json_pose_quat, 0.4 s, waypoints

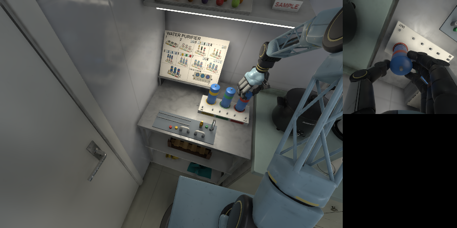R 769 -60 979, -1 0 -100, -37 93 1, 50, tips 0 -35 175, 30 26 176, 0 39 178, -30 24 176. Base. Camera 11 221 1673, 57 15 -81, 25 -97 0
{"arm": {"position": [0.769, -0.060, 0.979], "rotation": [0.004, 0.189, -0.982, -0.002], "gripper": 0.050, "thumb": [0.000, -0.035, 0.175], "index": [0.030, 0.026, 0.176], "middle": [0.000, 0.039, 0.178], "ring": [-0.030, 0.024, 0.176]}, "base": [0.000, 0.000, 0.000]}

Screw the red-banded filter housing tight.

{"arm": {"position": [0.770, -0.056, 0.979], "rotation": [0.003, -0.201, -0.980, 0.002], "gripper": 0.035, "thumb": [0.000, -0.005, 0.164], "index": [0.030, 0.018, 0.174], "middle": [0.000, 0.015, 0.173], "ring": [-0.030, 0.018, 0.174]}}
